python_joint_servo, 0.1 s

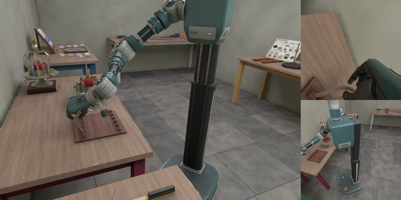R joints 43 33 -61 68 1 -85 58, 600 -350 861, -23 -53 -81, 86 -50 9, 8, tips 15 30 125, 15 63 125, 6 43 74, -10 40 66, -21 39 60. Torso joints 817. Base. Camera 1093 364 1308, -77 -49 -40, -55 84 3
arm.servo_j([0.752, 0.578, -1.061, 1.186, 0.015, -1.488, 1.021])
arm.gripper.move(0.008)
arm.move_thumb(0.015, 0.030, 0.125)
arm.move_index(0.015, 0.063, 0.125)
arm.move_middle(0.006, 0.043, 0.074)
arm.move_ring(-0.010, 0.040, 0.066)
arm.move_little(-0.021, 0.039, 0.060)
torso.move(0.817)
base.move(0.000, 0.000, 0.000)

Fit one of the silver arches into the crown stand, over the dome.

arm.servo_j([0.741, 0.579, -1.061, 1.171, 0.009, -1.467, 1.029])
arm.move_thumb(0.015, 0.030, 0.124)
